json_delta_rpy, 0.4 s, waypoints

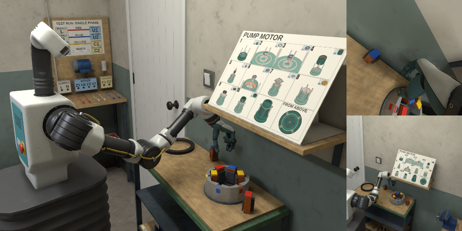R 654 -253 129, -15 -20 -97, 96 -25 -9, 41, tips 15 19 124, 24 75 125, 7 75 126, -10 40 66, -22 39 60. Base. Camera -241 -1025 693, 59 74 -33, 78 -63 -1

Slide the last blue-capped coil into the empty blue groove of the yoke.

{"arm": {"position": {"x": 23.7, "y": 56.6, "z": -3.8}, "rotation": {"roll": 2.2, "pitch": -1.1, "yaw": 34.2}, "thumb": {"thumb_x": -0.6, "thumb_y": 0.6, "thumb_z": 0.1}, "index": {"index_x": -0.1, "index_y": 0.1, "index_z": 0.0}, "middle": {"middle_x": 0.0, "middle_y": 0.1, "middle_z": 0.0}, "ring": {"ring_x": -0.1, "ring_y": 0.6, "ring_z": -0.6}, "little": {"little_x": 0.3, "little_y": 0.0, "little_z": 0.1}}, "base": {"forward": -0.1, "left": 0.0, "turn_left": 0.0}}
